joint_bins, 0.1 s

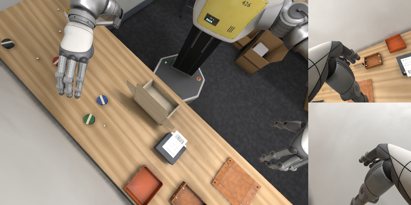R joints 47 77 -31 117 45 -44 36, 719 -336 407, 61 3 -80, 72 39 57, 104, tips 9 -10 133, 25 112 135, 6 113 135, -11 113 131. L joints 73 65 -36 120 72 -100 62, 626 250 418, 0 0 -100, -100 0 0, 104, tips 9 10 133, 25 -112 135, 7 -113 135, -11 -113 131. Torso joints 693. Base. Camera 812 -114 825, -31 0 -95, -43 89 14

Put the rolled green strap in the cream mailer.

135 130 122 128 140 112 140 255 128 128 128 128 128 128 128 128 128 128 128 128 128 128 128 128 128 128 128 255 128 128 128 128 128 128 128 128 128 128 128 128 127 128 128 128
